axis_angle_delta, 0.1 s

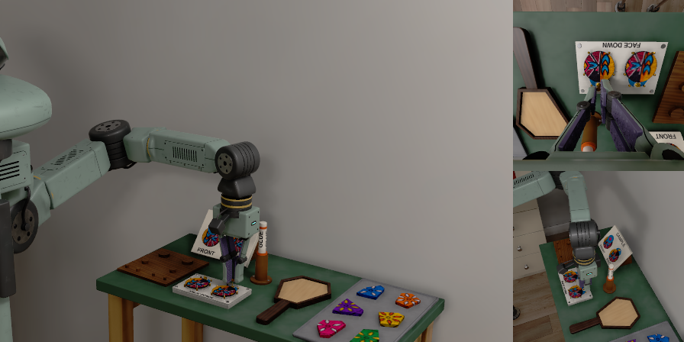R 563 -319 42, 0 0 -100, -7 100 0, 6. Camera -756 -1289 757, 78 55 -29, 58 -81 3

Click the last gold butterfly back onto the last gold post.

position: -0.1 0.1 -0.3; rotation: 0.00 0.00 -1.00 4.0; gripper: 0.0
